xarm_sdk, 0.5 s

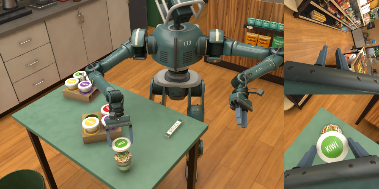R 647 -208 131, 53 18 -83, 34 -94 0, 87. L 588 307 238, 91 -1 -41, 31 -66 69, 24. Base. Camera 1524 92 1048, -80 -17 -58, -16 98 -6
right.set_servo_cartesian([646.6, -207.9, 131.3, 179.7, -34.1, 19.8])
right.set_gripper_position(669)
left.set_servo_cartesian([588.3, 306.7, 238.2, 121.2, -36.7, 69.6])
left.set_gripper_position(185)
base.move(0.0, 0.0, 0.0)

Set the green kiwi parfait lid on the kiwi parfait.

right.set_servo_cartesian([681.9, -195.0, 116.8, 179.6, -39.0, 19.8])
right.set_gripper_position(645)
left.set_servo_cartesian([588.4, 306.6, 238.2, 121.2, -36.7, 69.6])
base.move(-0.1, -0.2, 0.0)
